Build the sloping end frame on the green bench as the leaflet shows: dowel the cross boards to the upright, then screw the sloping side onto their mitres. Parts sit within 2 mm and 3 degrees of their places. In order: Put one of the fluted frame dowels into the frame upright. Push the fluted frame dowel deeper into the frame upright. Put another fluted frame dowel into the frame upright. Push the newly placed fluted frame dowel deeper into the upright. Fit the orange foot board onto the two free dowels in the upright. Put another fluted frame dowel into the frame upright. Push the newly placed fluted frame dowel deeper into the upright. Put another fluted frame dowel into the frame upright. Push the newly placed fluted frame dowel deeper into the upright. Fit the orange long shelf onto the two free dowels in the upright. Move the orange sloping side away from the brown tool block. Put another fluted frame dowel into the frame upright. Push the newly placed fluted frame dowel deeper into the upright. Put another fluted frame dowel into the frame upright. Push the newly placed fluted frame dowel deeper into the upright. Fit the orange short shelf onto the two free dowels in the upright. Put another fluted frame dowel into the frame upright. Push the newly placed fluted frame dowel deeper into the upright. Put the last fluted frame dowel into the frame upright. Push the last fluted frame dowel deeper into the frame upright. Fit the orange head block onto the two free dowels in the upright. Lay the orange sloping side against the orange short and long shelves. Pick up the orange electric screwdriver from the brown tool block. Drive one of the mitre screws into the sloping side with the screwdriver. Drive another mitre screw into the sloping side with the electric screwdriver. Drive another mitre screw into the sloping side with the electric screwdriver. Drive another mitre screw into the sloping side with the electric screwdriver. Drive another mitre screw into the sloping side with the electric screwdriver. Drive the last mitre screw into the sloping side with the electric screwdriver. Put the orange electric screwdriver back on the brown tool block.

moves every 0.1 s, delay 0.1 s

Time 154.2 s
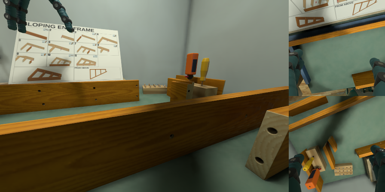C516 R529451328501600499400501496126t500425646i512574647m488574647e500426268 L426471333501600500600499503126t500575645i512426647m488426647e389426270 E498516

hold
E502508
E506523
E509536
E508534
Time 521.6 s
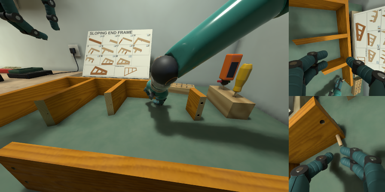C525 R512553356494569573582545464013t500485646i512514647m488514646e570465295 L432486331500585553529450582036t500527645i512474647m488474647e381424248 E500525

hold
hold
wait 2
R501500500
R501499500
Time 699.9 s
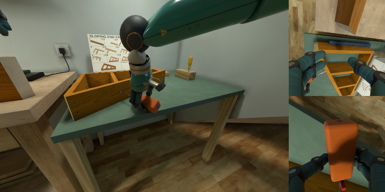C525 R501547338508591540440537429035t500478642i512530648m488530648e565473295 L413486321500594535451469582044t500531645i512470647m488470647e371435239 E500525

hold
hold
R491496506500499503500
R494497504500500502500
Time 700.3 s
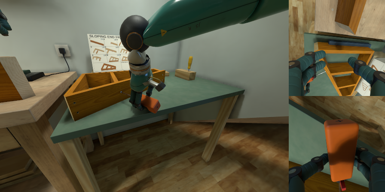C525 R501547338508591540440537429035t500478642i512530648m488531648e565473295 L413486321500594535451469582044t500531645i512470647m488470647e371435239 E500525

R499498501
R504498497500500501500e507495500
R512494490
R519487483
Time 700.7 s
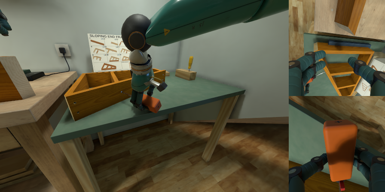C525 R502546337508591541440537429035t500477643i512529648m488530648e567472295 L413486321500594535451470582044t500531645i512470647m488470647e371435239 E500525

R519474480
R514462480
R509455482
R507454482e512470495
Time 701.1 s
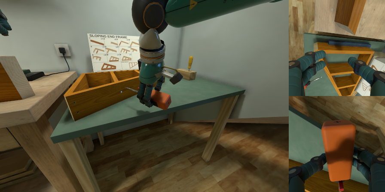C525 R509536329507591541440537429035t500477643i512529647m488529647e576465294 L413486321500594535451470582044t500531645i512470647m488470647e371435239 E500525

R507453482t500532484i500470488m500469488e510469494
R507454483e509471493
R506463486
R504472490
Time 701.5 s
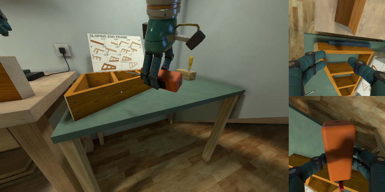C525 R512517322507591541440537429035t500477643i512529647m488529647e582453291 L413486321500594535451470582044t500531645i512470647m488470647e371435239 E500525

R502485494
hold
hold
hold
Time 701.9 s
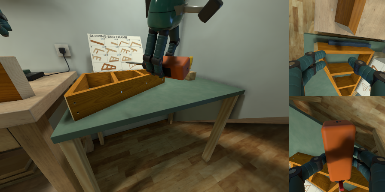C525 R513510319508591540440537429035t500477643i512529647m488529647e583449290 L413486321500594535451470582044t500531645i512470647m488470647e371435239 E500525

B502499501
B508496502
B517492504
B527488507
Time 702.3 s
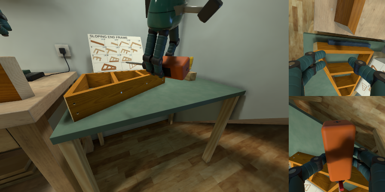C525 R513510319508591541440537429035t500477643i512529647m488529647e583449290 L413486321500594535451470581044t500531645i512470647m488470647e371435239 E500525

B536484509
B543480511
B549477512
B555475514
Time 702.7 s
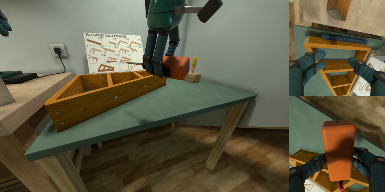C525 R513510319508591541440537429035t500477643i512529647m488529647e582449287 L413486321500594535451470582044t500531645i512470647m488470647e370435237 E500525

B559473515
B561472515
Rt500533483i500470489m500470489 B562472515
B562472516
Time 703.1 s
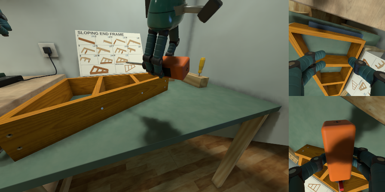C525 R513510319508591540440537429035t500477643i512529647m488529647e582449286 L413486321500594535451470582044t500531645i512470647m488470647e370435236 E500525

B560473516
B557474515
B553476513
B547478512
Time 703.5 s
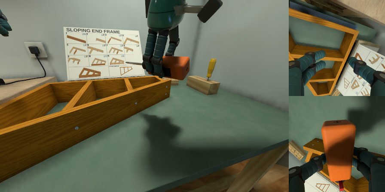C525 R513510319508591540440537429035t500477643i512529647m488529647e582449286 L413486321500594535451470582044t500531645i512470647m488470647e370435236 E500525

B540481510
B533485508
B524489506
B515493504
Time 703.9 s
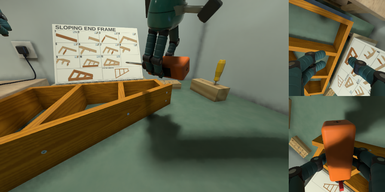C525 R513510319508591540440536429035t500477643i512529647m488529647e582449288 L413486321500594535451470582044t500531645i512470647m488470647e370435238 E500525

hold
hold
hold
hold
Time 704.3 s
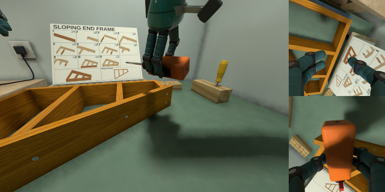C525 R513510319508591540440537429035t500477643i512529647m488529647e583449290 L413486321500594535451470582044t500531645i512470647m488470647e371435239 E500525

hold
hold
hold
hold
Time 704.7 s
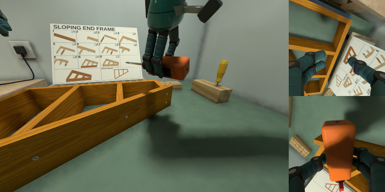C525 R513510319508591540440537429035t500477643i512529647m488529647e583449290 L413486321500594535451470582044t500531645i512470647m488470647e371435239 E500525

R503497509499498495500
R506494521499495489500
R509491533498492482500
R512490540498491477500
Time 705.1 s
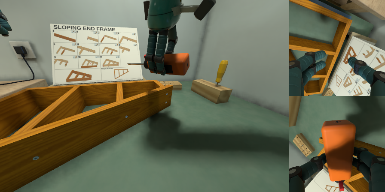C525 R515508325516590540448542426035t500477643i512529647m488529647e581448290 L413486321500594535451470582044t500531645i512470647m488470647e371435239 E500525

R513489544498490475500
R513488545498489475500
R513488545498489475500t500534482i500471490m500470490
R514489545498489474500
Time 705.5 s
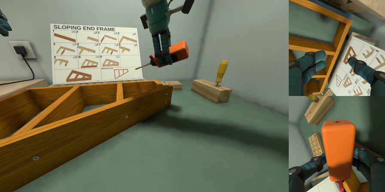C525 R522504344541581541478552418035t500477643i512529647m488529647e568445292 L413486321500594535451470582044t500531645i512470647m488470647e371435239 E500525

R514491543498488475500
R513492541499487476500
R513494538499485477500
R512497534499483478500
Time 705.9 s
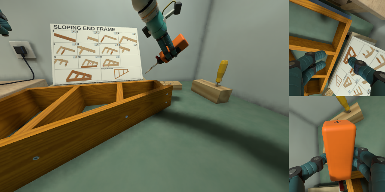C525 R528500362560564547512551415035t500477643i512529647m488529648e554446293 L413486321500594535451470582044t500531645i512470647m488470647e371435239 E500525

R512499532499481479500
R512501531499480480500
R513501530498481480500
R513501530498481480500
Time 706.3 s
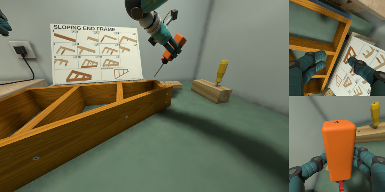C525 R533500377562547563549539422035t500477643i512529647m488529648e551449293 L413486321500594535451470582044t500531645i512470647m488470647e371435239 E500525

R512500530498481480500
R513501531498481480500
R514505533498480480500
R514508534499481480500
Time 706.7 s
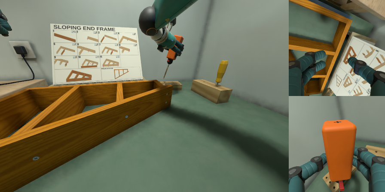C525 R538500390554532578577518439035t500477643i512529647m488529648e553452294 L413486321500594535451470582044t500531645i512470647m488470647e371435239 E500525

R512509530499485484500
R509508522499489489500
R505504512499493494500
hold
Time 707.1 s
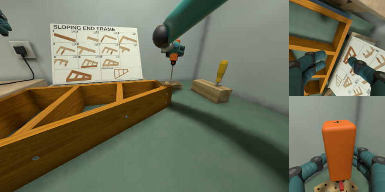C525 R543504402543523587590499456035t500477643i512529647m488529648e555457295 L413486321500594535451470582044t500531645i512470647m488470647e371435239 E500525

hold
hold
R498503501501500500500
R497507502502500501500
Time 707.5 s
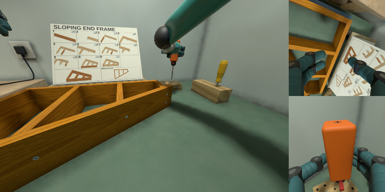C525 R543504402542523588590498457035t500477643i512529647m488529648e556458295 L413486321500594535451470582044t500531645i512470647m488470647e371435239 E500525

hold
R500501501
R500499500
hold
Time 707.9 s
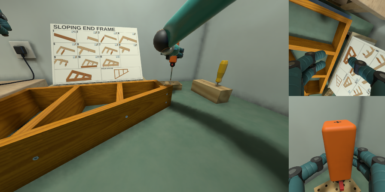C525 R542506403542522588590500457035t500477643i512529647m488529648e554460295 L413486321500594535451470582044t500531645i512470647m488470647e371435239 E500525

hold
hold
R500503500501500499500
R500506500
R500508500500501499500t500534481
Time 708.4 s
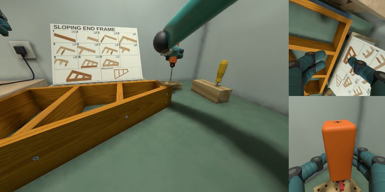C525 R542507403542521588590499457035t500477643i512529647m488529648e554461295 L413486321500594535451470582044t500531645i512470647m488470647e371435239 E500525

R500504500
R500504499
R501503499
R500503500
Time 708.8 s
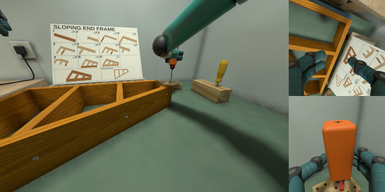C525 R542509403543521588590499456035t500477643i512529647m488529648e553463295 L413486321500594535451470582044t500531645i512470647m488470647e371435239 E500525

R500503501
R499504500
R499504498
R499505498
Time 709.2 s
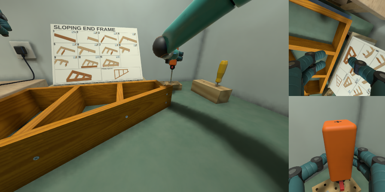C525 R542510403543520588590499456035t500477643i512529647m488530648e553464295 L413486321500594535451470582044t500531645i512470647m488470647e371435239 E500525

R500506500
hold
hold
hold
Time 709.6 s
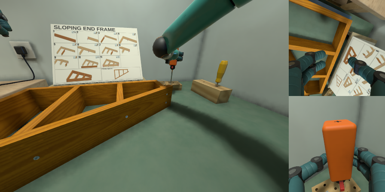C525 R543510403543520588590499456035t500477643i512529647m488530648e553465295 L413486321500594535451470582044t500531645i512470647m488470647e371435239 E500525

hold
hold
hold
R499502500
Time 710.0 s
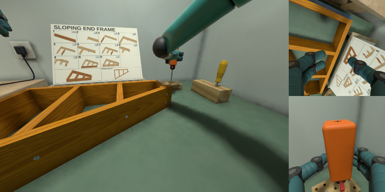C525 R543510403543520588590498456035t500477643i512529648m488530648e553465295 L413486321500594535451470582044t500531645i512470647m488470647e371435239 E500525

R499499500
R499496500
R500491500
R500485500
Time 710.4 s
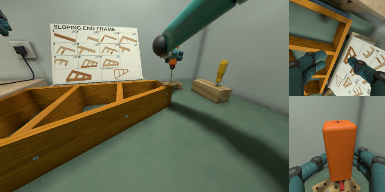C525 R542509403543521588590498456035t500477643i512529648m488530648e553463295 L413486321500594535451470582044t500531645i512470647m488470647e371435239 E500525

R500481500
R499480499e501483499
R500480499e501483498
R500483500
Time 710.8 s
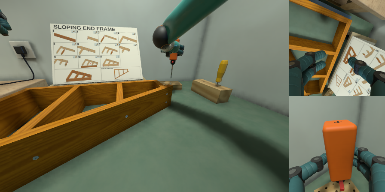C525 R542501403543521588590499456035t500477643i512529648m488530648e554458295 L413486321500594535451470582044t500531645i512470647m488470647e371435239 E500525

R500486500
R500494500
R500497500
hold
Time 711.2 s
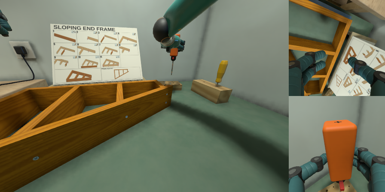C525 R542497403543521588590499456035t500477643i512529648m488530648e554454294 L413486321500594535451470582044t500531645i512470647m488470647e371435239 E500525

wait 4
R500501499
hold
hold
hold
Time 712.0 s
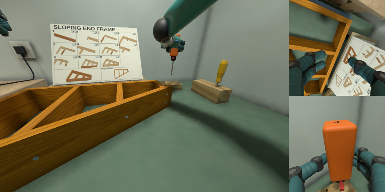C525 R542497403543521588590499456035t500477643i512529648m488530648e555454294 L413486321500594535451470582044t500531645i512470647m488470647e371435239 E500525

R500503500
R500506500
R499511500500499500500
R500513500
R501515500
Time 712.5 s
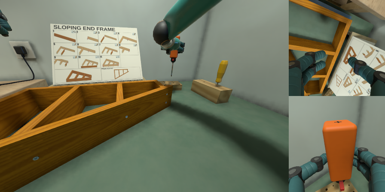C525 R542500403543521588590499457035t500477643i512529648m488530648e554456295 L413486321500594535451470582044t500531645i512470647m488470647e371435239 E500525

R501514501500500501500
R500512501
R500508500
R500505499
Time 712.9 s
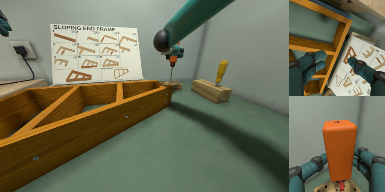C525 R542506403542521588590500457035t500477643i512529648m488530648e554460295 L413486321500594535451470582044t500531645i512470647m488470647e371435239 E500525

Rt500534480m500470490
hold
hold
R499501500
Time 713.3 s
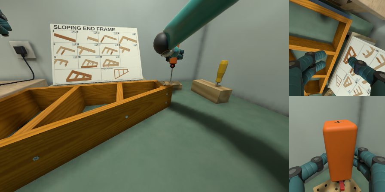C525 R542508403542521588590500457035t500478642i512530648m488530648e554461295 L413486321500594535451470582044t500531645i512470647m488470647e371435239 E500525

R499502500
R500503500
R500503500500500499500
R500504499
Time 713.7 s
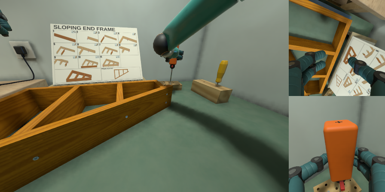C525 R542508403542521588590500457035t500478642i512530648m488530648e553462295 L413486321500594535451470582044t500531645i512470647m488470647e371435239 E500525

R500504499
R501502500
R501503501
R500503500
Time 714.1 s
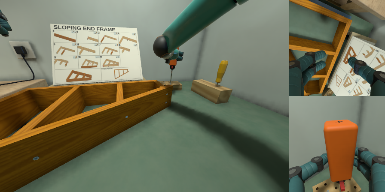C525 R542510403542521588590499457035t500478642i512530648m488530648e553463295 L413486321500594535451470582044t500531645i512470647m488470647e371435239 E500525

R499504499
R499505499
hold
hold
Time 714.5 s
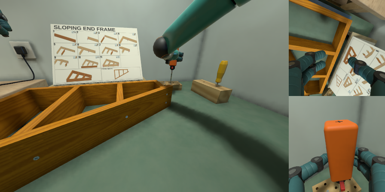C525 R542510403542521588590499457035t500478642i512530648m488530648e553464295 L413486321500594535451470582044t500531645i512470647m488470647e371435239 E500525

hold
hold
hold
R500501500
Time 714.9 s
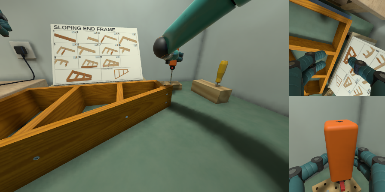C525 R542510403542520588590499457035t500478642i512530648m488530648e553464295 L413486321500594535451470582044t500531645i512470647m488470647e371435239 E500525

R500497500
R500494500
R500489500
R500484500500500500500
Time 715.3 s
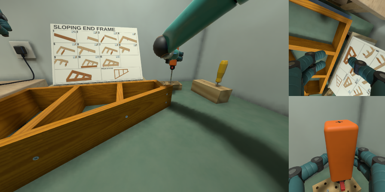C525 R542510403542521588590499457035t500479642i512530648m488531648e553463295 L413486321500594535451470582044t500531645i512470647m488470647e371435239 E500525

R500482499
R500480499
R500480500
R500482500
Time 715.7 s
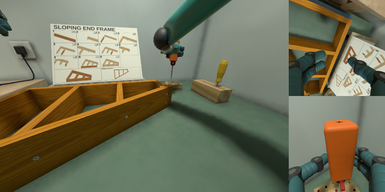C525 R542503403542521588590499457035t500479642i512530648m488531648e555458295 L413486321500594535451470582044t500531645i512470647m488470647e371435239 E500525

R500487500
R500492500
hold
hold
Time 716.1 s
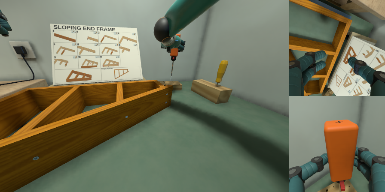C525 R542497403542521588590499457035t500479642i512530648m488531648e555454294 L413486321500594535451470582044t500531645i512470647m488470647e371435239 E500525

R501491493
R503480485
R506466476
R508460470e523455487
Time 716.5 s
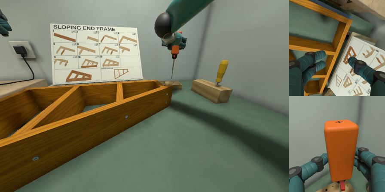C525 R543493400542521588590499457035t500479642i512530648m488531648e558449293 L413486321500594535451470582044t500531645i512470647m488470647e371435239 E500525

R508456467e523454483
R508458468e522459481
R506465474
R505475482
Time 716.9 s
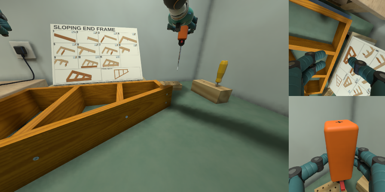C525 R546476387542521588591499458035t500479642i512530648m488531648e569431287 L413486321500594535451470582044t500531645i512470647m488470647e371435239 E500525

R502487491
R501495497i500469490m500468489
hold
hold
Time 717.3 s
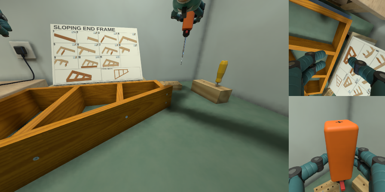C525 R548469382542521588590499457035t500479642i512530648m488531648e572425283 L413486321500594535451470582044t500531645i512470647m488470647e371435239 E500525

hold
B496502499
B489506497
B481511495
B473515494
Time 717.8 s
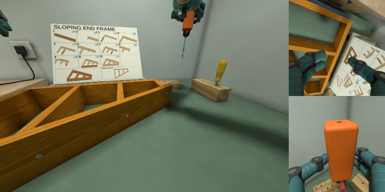C525 R548469382542522588590499457035t500479642i512530648m488531648e572425284 L413486321500594534451470582044t500531645i512470647m488470647e371435239 E500525

B466519493
B460522491
B454526489
B449529488
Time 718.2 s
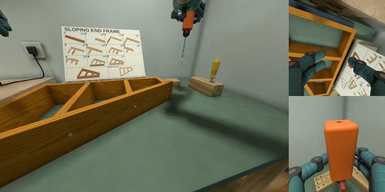C525 R548469382542522588590499457035t500479642i512530648m488531648e573425286 L413486321500594535451470582044t500531645i512470647m488470647e372435241 E500525

B445531487
B442532486
B440534485
B439535485
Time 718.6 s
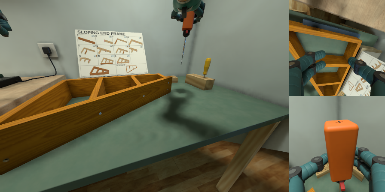C525 R548469382542521588590499457035t500479642i512530648m488531648e573425287 L413486321500594535451470582044t500531645i512470647m488470647e373435241 E500525

B439535486
B440534486
B442533486
B445531487
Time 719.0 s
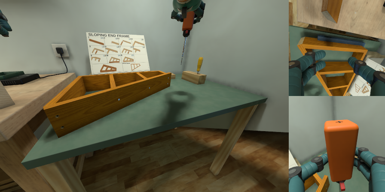C525 R547469382542521588590499457035t500479642i512530648m488531648e574425287 L413486321500594535451470582044t500531645i512470647m488470647e373435242 E500525

R500500501 B449529488
B454526489
B459523490
B465519492
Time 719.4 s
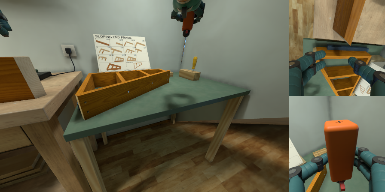C525 R547469382542521588590499457035t500479642i512530648m488531648e573425286 L413486321500594535451470582044t500531645i512470647m488470647e372435241 E500525

B472515493
B480511495
B488507497
B495503499
